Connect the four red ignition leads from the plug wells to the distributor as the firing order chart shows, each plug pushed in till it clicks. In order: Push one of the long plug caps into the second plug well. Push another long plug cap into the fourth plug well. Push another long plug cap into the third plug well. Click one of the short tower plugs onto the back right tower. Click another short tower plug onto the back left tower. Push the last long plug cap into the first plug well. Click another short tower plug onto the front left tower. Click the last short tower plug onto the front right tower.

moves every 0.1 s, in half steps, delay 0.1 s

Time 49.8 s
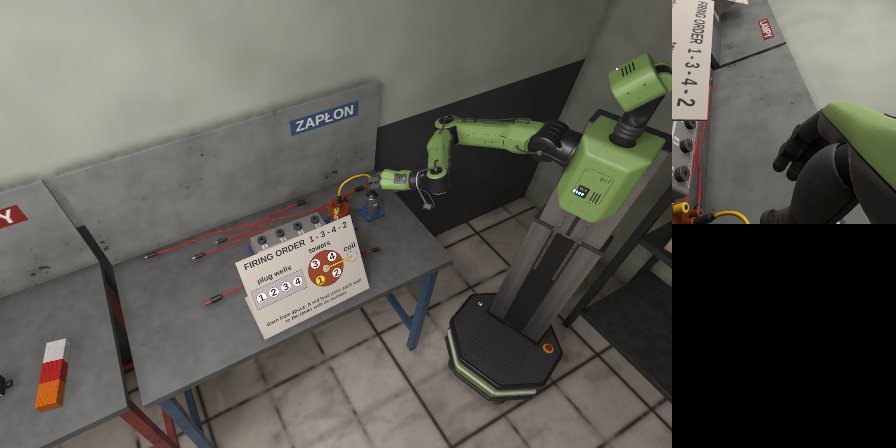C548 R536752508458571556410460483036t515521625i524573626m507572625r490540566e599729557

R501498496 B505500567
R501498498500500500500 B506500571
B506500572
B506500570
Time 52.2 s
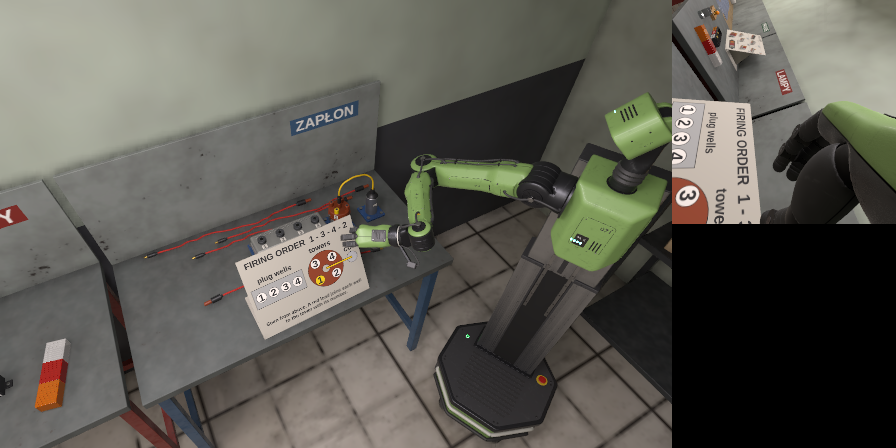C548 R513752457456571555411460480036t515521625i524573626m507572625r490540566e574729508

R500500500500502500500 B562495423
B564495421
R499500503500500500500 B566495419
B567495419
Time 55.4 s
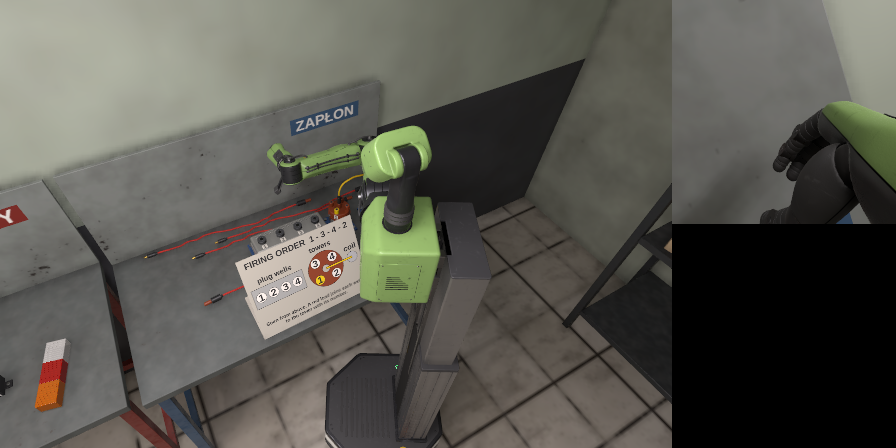C548 R449752551516571568429460558036t515521625i524573626m507572625r490540566e532729535

B515501538
B507501519
R508498502
R508498502
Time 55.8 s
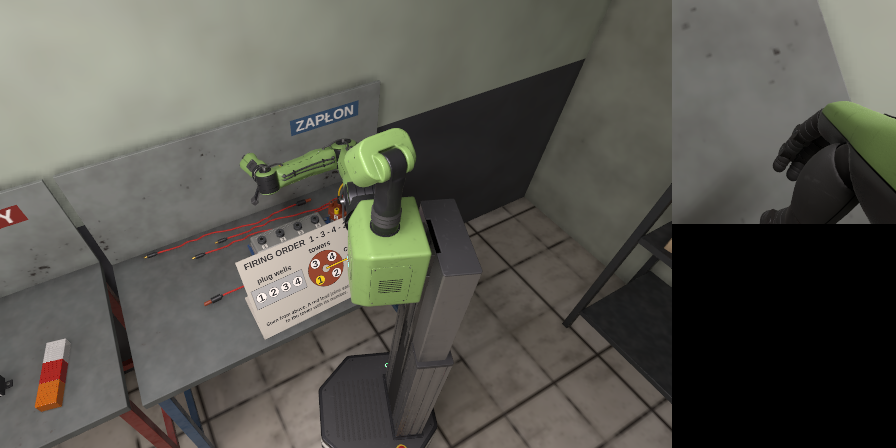C548 R431752540509571570424460551036t515521625i524573626m507572625r490540566e511729532

R503500502
hold
hold
hold
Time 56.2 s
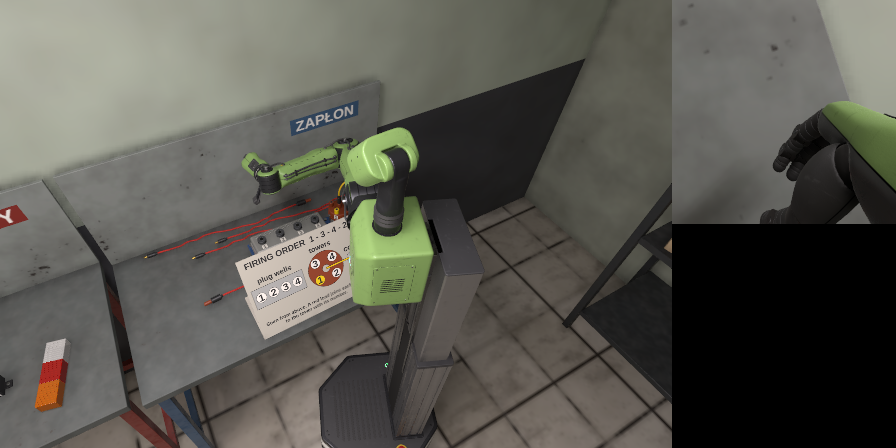C548 R432752541509571570424460551036t515521625i524573626m507572625r490540566e511729532

hold
R505520512497504501500 B500500500
R507546524496508500500
R511570534491510500500
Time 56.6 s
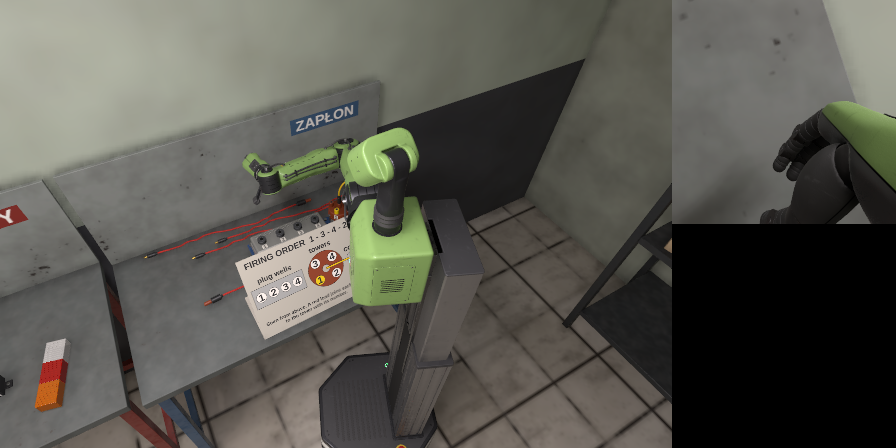C548 R433757544511572568426461554036t515521625i524573626m507572625r490540566e513729532

R516584536488512500500
R525588537488514500500
R530586537489514499500
R529586539489514499500
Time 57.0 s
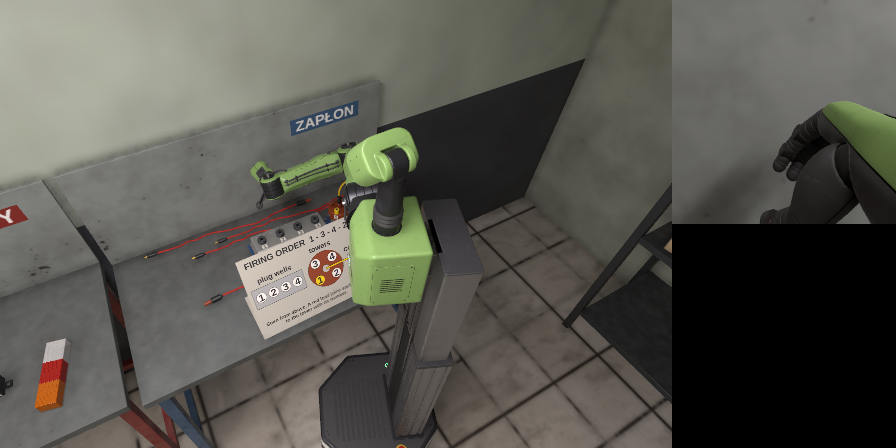C548 R439776552518578560431466564036t515521625i524573626m507572625r490540566e517734530

R531586540489512499500
R532586541489512499500
R534584542489512499500
R536582543489512499500
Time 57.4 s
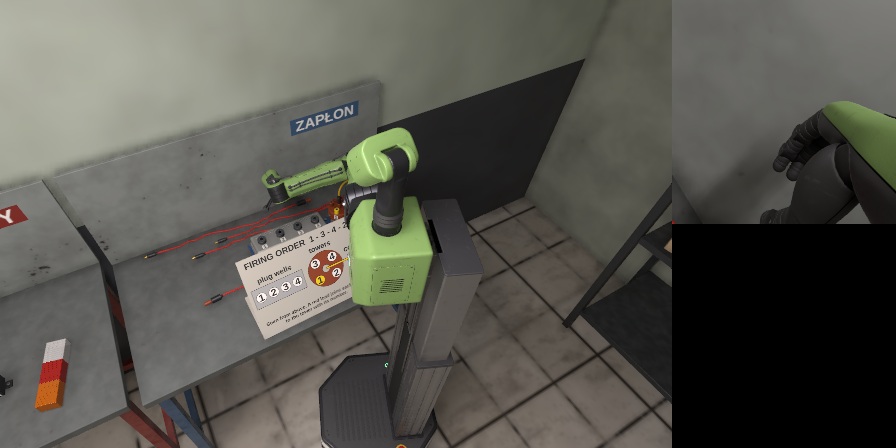C548 R445793560524582553437472572036t515521625i524573626m507572625r490540566e520739529

R539580545491512500500
R540580543491510500500
R542578544491510500500
R540572540491508500500
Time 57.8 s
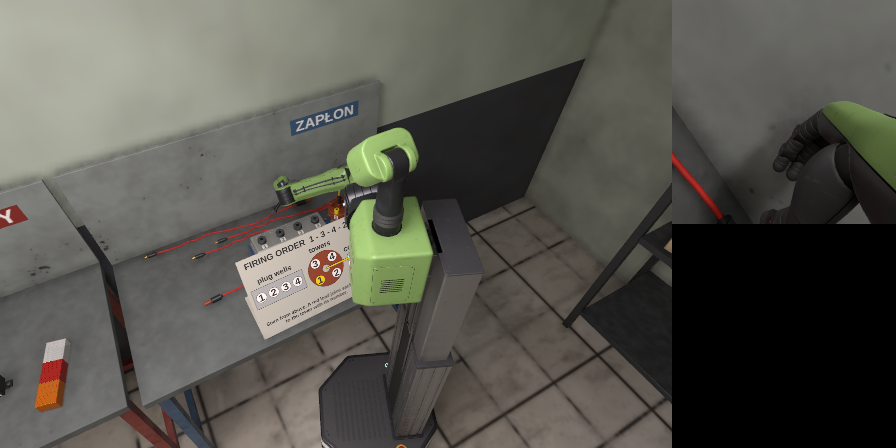C548 R454811569529585544443478579037t515521625i524573626m507572625r490540566e523745525

R536564534493506501500
R529550525493506501500
R522536519496504500500
R513518509
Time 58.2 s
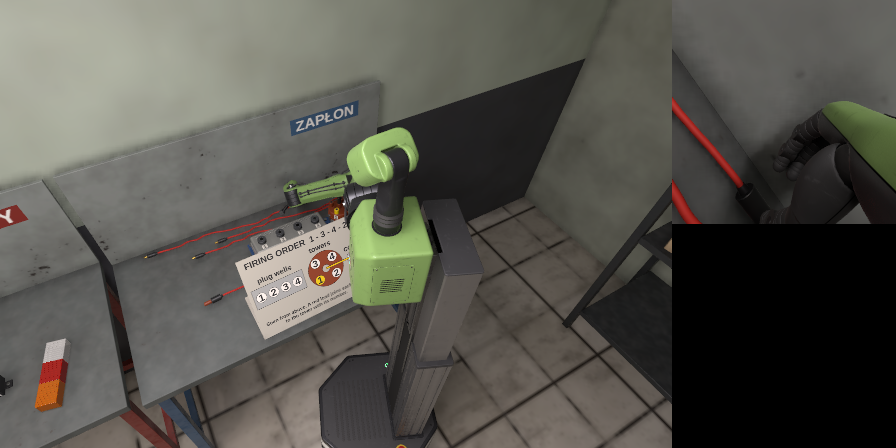C548 R462825576531588537448483584037t515521625i524573626m507572625r490540566e524751521

hold
R500498500
hold
Rt500505500i500495500m500496500
Rm500495500
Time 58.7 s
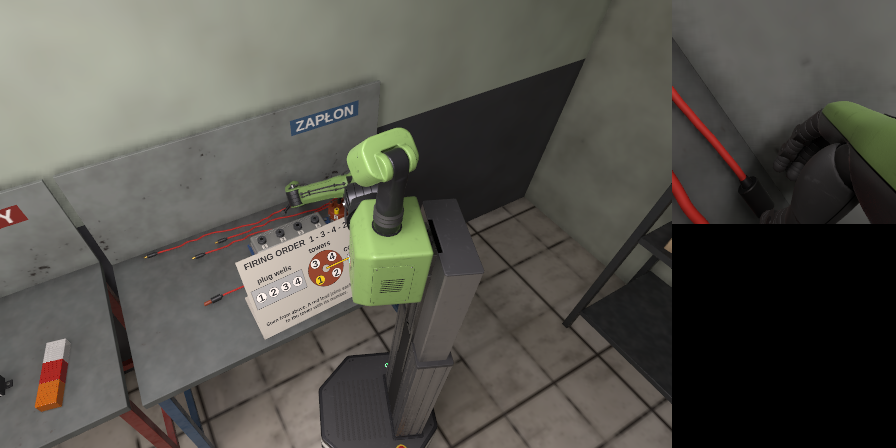C548 R462826577531588537448484584035t515521625i524572626m507572625r490540566e524751521

hold
Rt500506499i500497500r500500499
Rt500501500i500499500r500499500
R499500502499500497500
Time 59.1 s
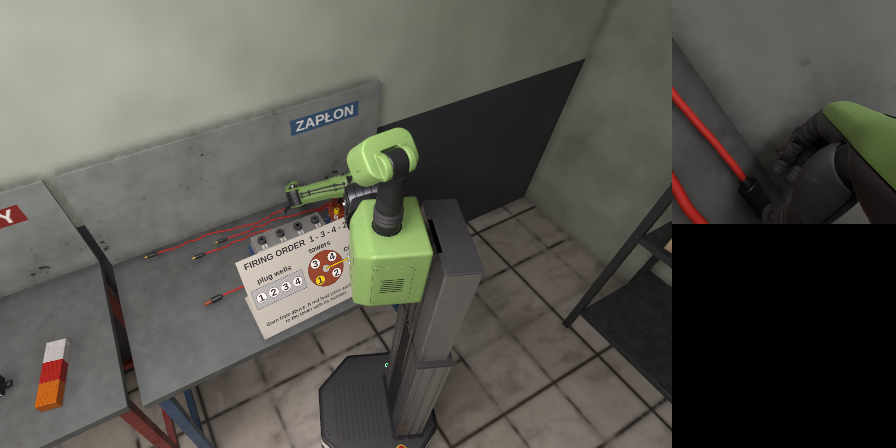C548 R462826577531588537448483584025t515527624i524567626m507568625r490540566e524751521

R498502504499498493500
R498512504497498496500
R497522501496500500500r500501500
R500522500496500500500
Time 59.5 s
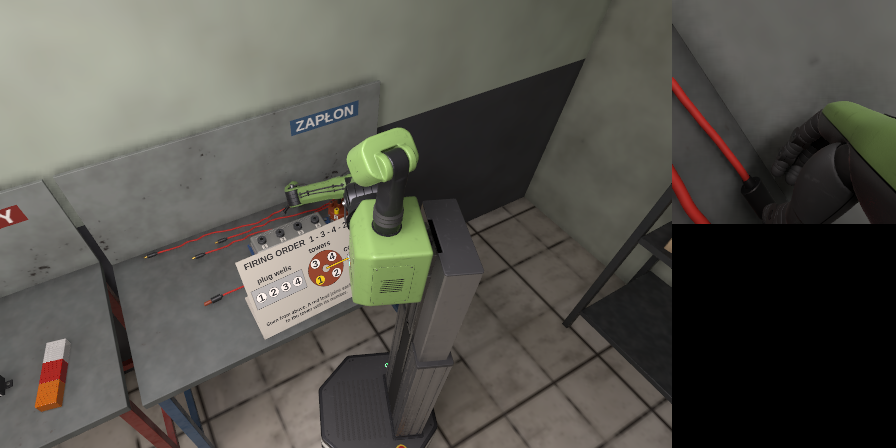C548 R462828578533587536447486583026t515527625i524567626m507567625r490540566e523753520

R501516498
R504508493497500501500
R507504488
R509500487500500500500
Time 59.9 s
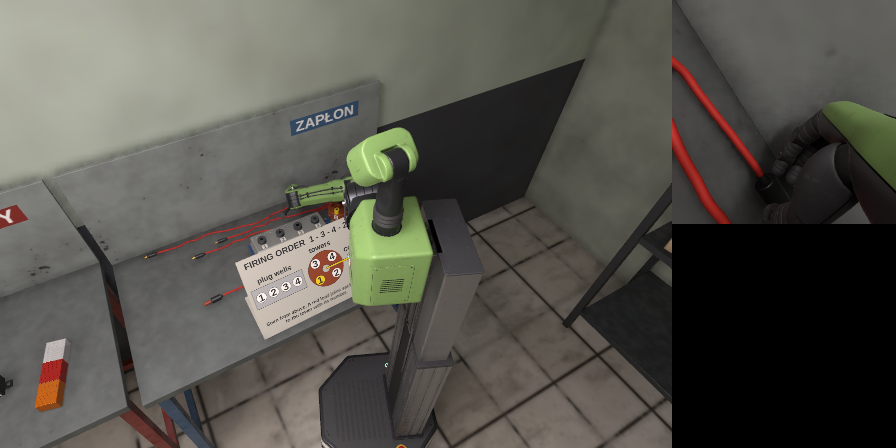C548 R463831576533588534447488584026t515526625i524567626m507567625r490540566e522755519

R509500487
R509500489
R506502489
R503506495499500502500
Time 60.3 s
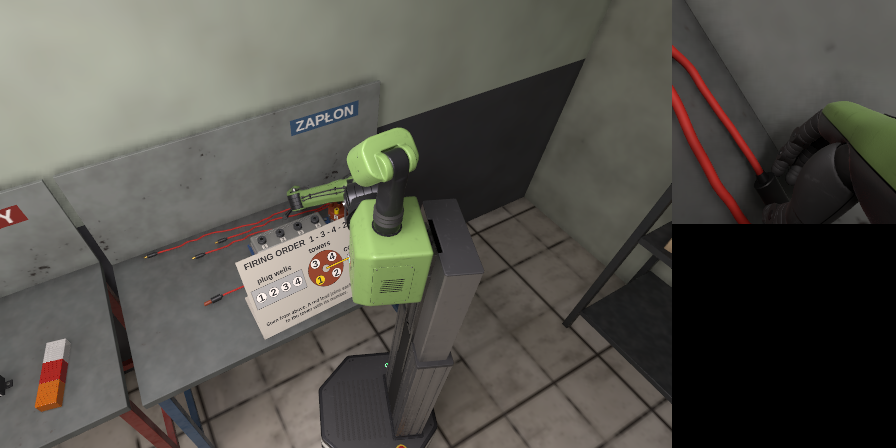C548 R464831574533588534447488584026t515526625i524567626m507567625r490540566e524754519

R500510500498500504500
R498512504498500504500
R496512503498500504500
R499506502
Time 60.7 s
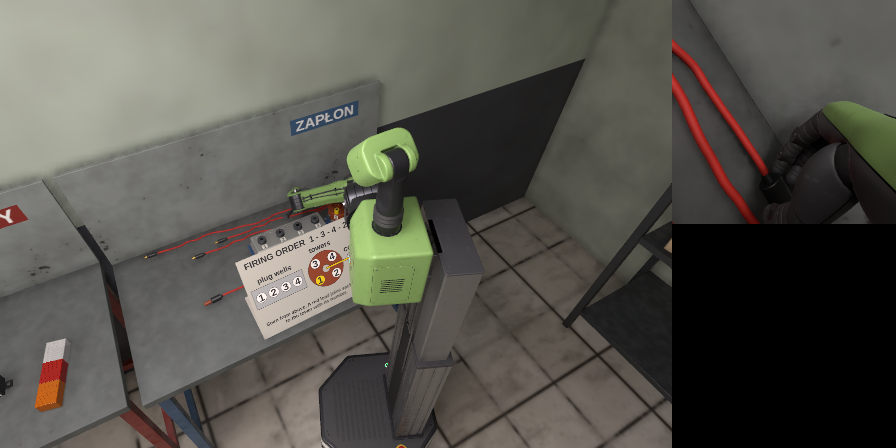C548 R464833574531589533447488584026t515526625i524567626m507567625r490540566e524755519

hold
R501502503t502500500
hold
Rt503500500
R503502504500504500500
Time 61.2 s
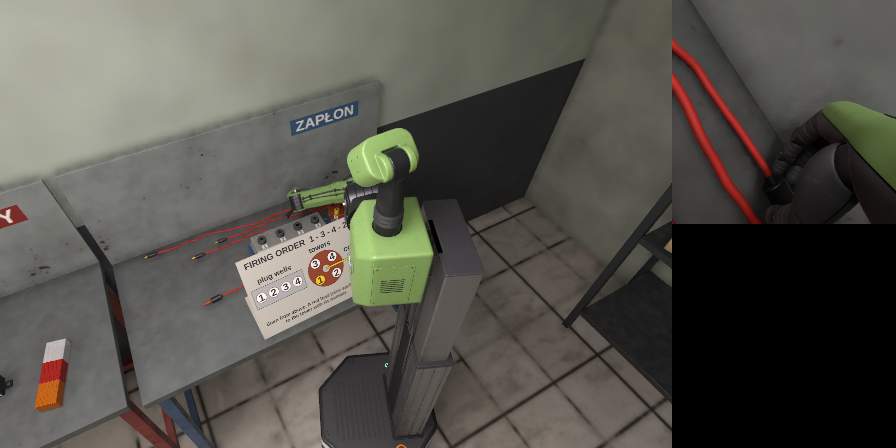C548 R464833574531590532447488584026t513526624i524567626m507567625r490540566e524755518

R502502505499510502500t504500500
R499502506501514503500
R499500506499518502500t505500500
R500500504500518500500t506501500
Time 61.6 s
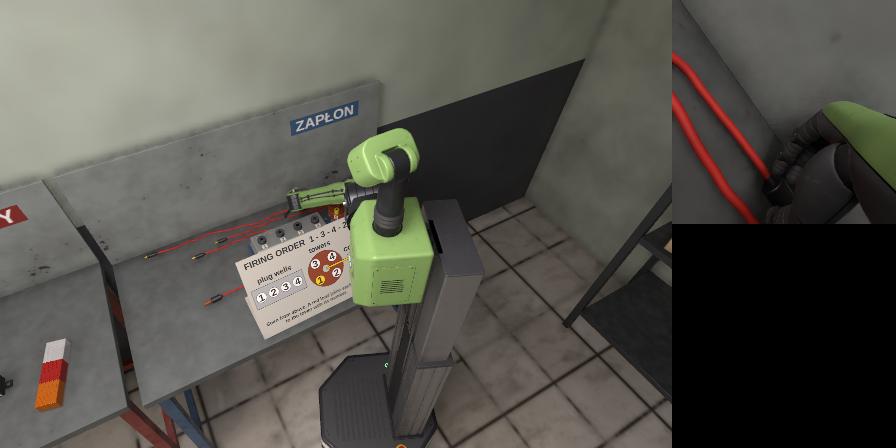C548 R464833574533590529456488589027t512525624i524567626m507567625r490540566e521757517

R501500503499516502500
R502500501499512502500t507501500
R500500500499510502500
hold
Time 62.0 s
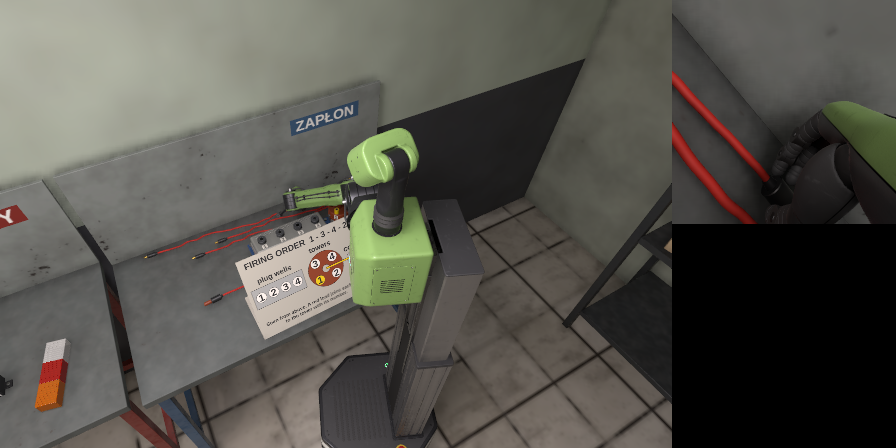C548 R464833574535590525464488593025t514527624i524567626m507567625r490540566e518758515

R500502500500502500500t506500501
hold
Rt502503501i500494500m500496500
Rt501504500
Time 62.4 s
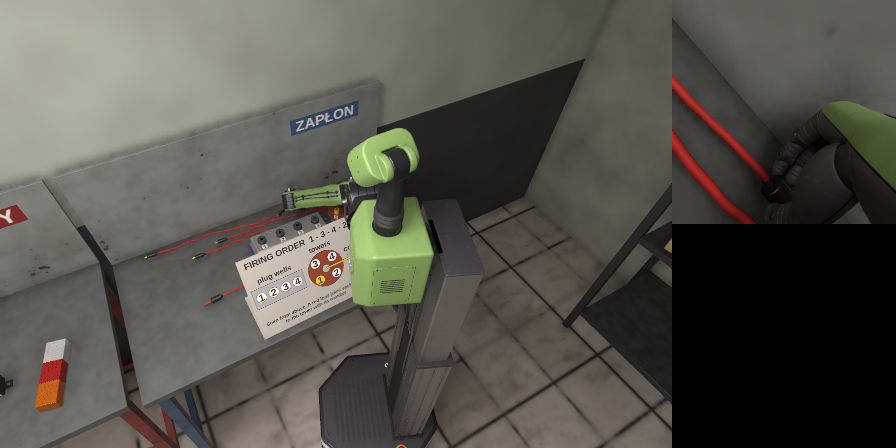C548 R464833574536590525465488593024t514527624i524567626m507567625r490540566e517758515

Rt501505500i500494500m500495500
Rt502506500i500494500m500495500
Rt501500500i500498499m500495500
Rt501505499i500496499m500499500
